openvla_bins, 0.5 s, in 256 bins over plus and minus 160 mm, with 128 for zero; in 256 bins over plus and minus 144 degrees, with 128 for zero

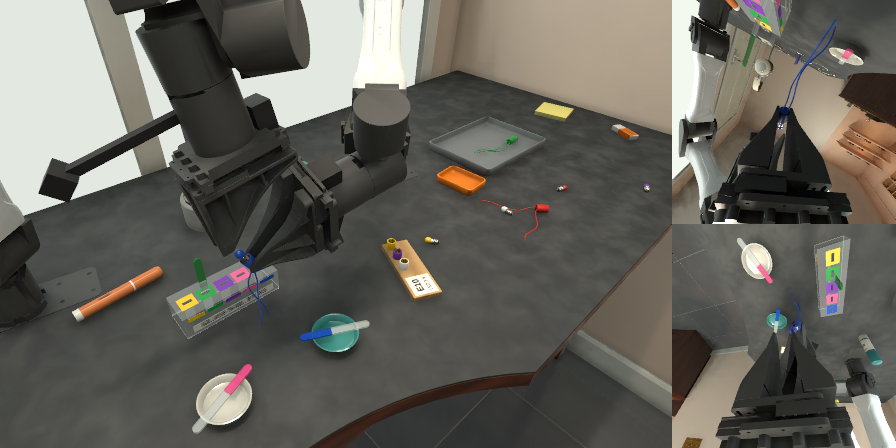R -115 16 418, 22 76 62, -58 -41 71, 20. L -91 41 480, -82 48 -30, 57 67 -47, 13. Camera 447, 0 -79 -61

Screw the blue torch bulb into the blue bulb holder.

131 133 131 140 105 100 67 128 128 128 128 128 128 10
